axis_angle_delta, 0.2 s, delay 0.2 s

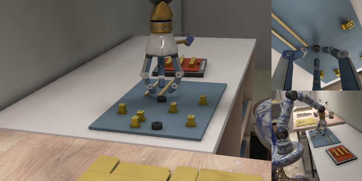R 470 126 51, 0 0 -100, -31 95 0, 36, tips 0 -27 146, 22 13 146, -22 13 147. Base. Camera 165 1185 395, 32 -90 -31, -94 -33 -3

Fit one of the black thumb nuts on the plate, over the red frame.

position: 0.1 0.1 -2.2; rotation: 0.48 0.88 0.00 0.5; gripper: 2.0; thumb: 0.0 1.0 0.0; index: -0.6 -0.4 0.0; middle: 0.7 -0.4 0.0
base: 0.0 0.0 0.0
